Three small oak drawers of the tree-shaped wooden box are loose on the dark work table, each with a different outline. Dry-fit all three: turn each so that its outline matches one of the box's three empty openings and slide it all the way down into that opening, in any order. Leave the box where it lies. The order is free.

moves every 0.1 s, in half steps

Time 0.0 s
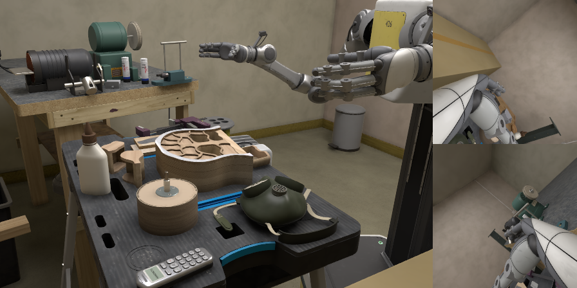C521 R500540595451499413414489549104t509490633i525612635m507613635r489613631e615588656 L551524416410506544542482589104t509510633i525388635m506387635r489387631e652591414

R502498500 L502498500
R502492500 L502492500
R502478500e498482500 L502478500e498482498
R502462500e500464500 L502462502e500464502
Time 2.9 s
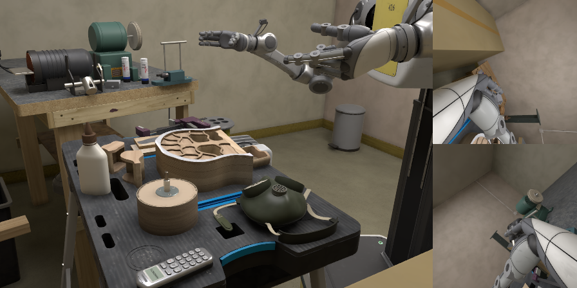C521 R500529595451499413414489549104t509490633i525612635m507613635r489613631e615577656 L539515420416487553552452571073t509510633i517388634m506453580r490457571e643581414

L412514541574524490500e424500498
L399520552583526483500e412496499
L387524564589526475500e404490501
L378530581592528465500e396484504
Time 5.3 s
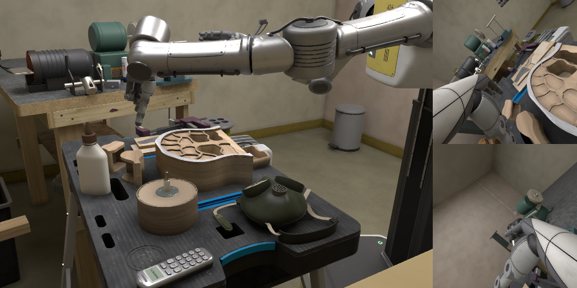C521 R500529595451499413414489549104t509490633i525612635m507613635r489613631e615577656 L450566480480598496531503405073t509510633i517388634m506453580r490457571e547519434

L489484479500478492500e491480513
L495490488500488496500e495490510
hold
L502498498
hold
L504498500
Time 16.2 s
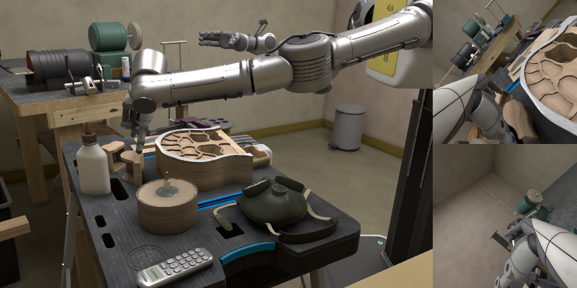C521 R500529595451499413414489549104t509490633i525612635m507613635r489613631e615577656 L449584477483598496539503408073t509510633i517388634m506453580r490457571e547526438

L502522500
L500538500
L500544498t500498501i500502501
L500538500t500499501i500501501
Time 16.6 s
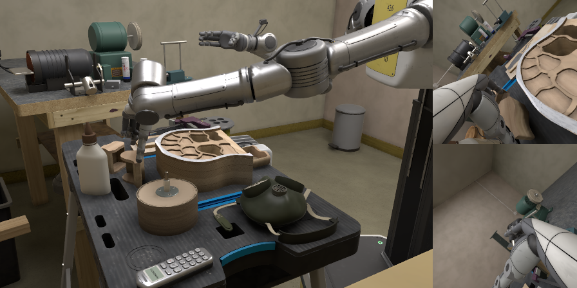C521 R500529595451499413414489549104t509490633i525612635m507613635r489613631e615577656 L448591477483599496539503408073t509510633i517388634m506453580r490457571e547530442

L502524500
L504510500
hold
hold
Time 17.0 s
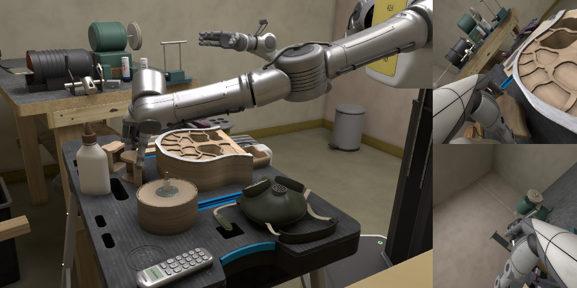C521 R500529595451499413414489549104t509490633i525612635m507613635r489613631e615577656 L448595477483598496539503408071t509509633i517391635m506453580r490457571e546532444

Li499500500
Lt501496501i500504500
Lt501493501i500507500
Lt501490501i500509500
Li500504500
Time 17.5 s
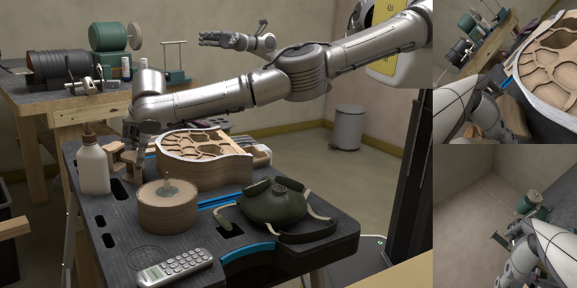C521 R500529595451499413414489549104t509490633i525612635m507613635r489613631e615577656 L448595477483598496539503408061t510502635i516397635m506453580r490457571e546532444

Lt499502500i500504501
Lt499496502i500510502m500500497r500499498
Lt499488503i500516502r500500497
L504498500t500484502i501513501m500500496r500500497
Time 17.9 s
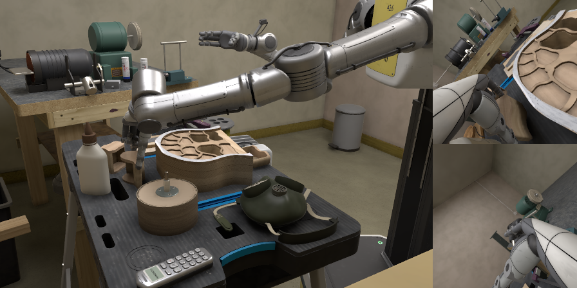C521 R500529595451499413414489549104t509490633i525612635m507613635r489613631e615577656 L448594477483598496539503408061t510504635i516400636m506453577r490457569e546532444

Lt500484503m500500497r500500497
Lt499485502m500500497r500500497
Lt499486502i500514501m500500497r500500497
Lt500486502m501500497r500500497
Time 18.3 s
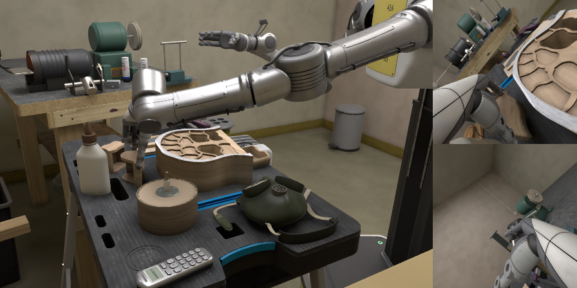C521 R500529595451499413414489549104t509490633i525612635m507613635r489613631e615577656 L448594477483598496539502408060t510503635i517399636m506453573r490456565e546532444

Lt499487502m501500497r500499497
Lt499487502m500500497r500499497
Lt499487502m500500497
Lt499486502m500499497r499499498
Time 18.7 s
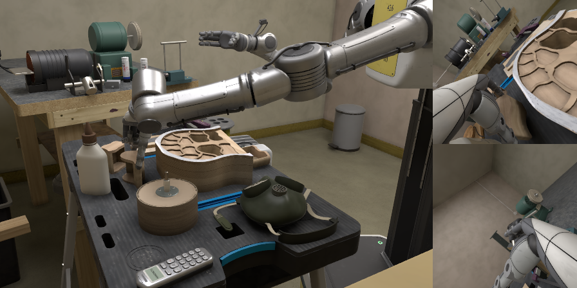C521 R500529595451499413414489549104t509490633i525612635m507613635r489613631e615577656 L448594477483598496539502408061t510503635i517399636m507453570r490455562e546532444

Lt499486502
Lt499486502r500499499
Lt499487502m500499499r500499499
Lt499487502
L504492500t499487502
L504478500t499486502
L504456500498498500500t499486502
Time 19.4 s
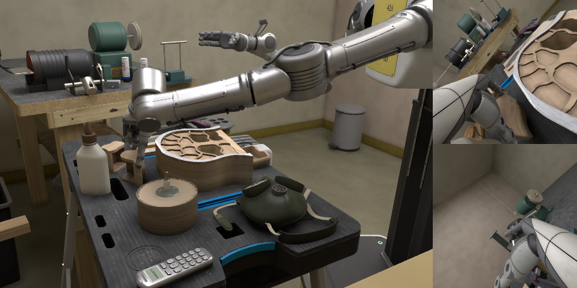C521 R500529595451499413414489549104t509490633i525612635m507613635r489613631e615577656 L448593477483598496539502408062t510503635i517399636m507451567r489454560e546531443

L504432500496498498500t499486502
L506412502494496498500t499487502
L508400502492496498500t499487502
L526404505492496498500t499487502
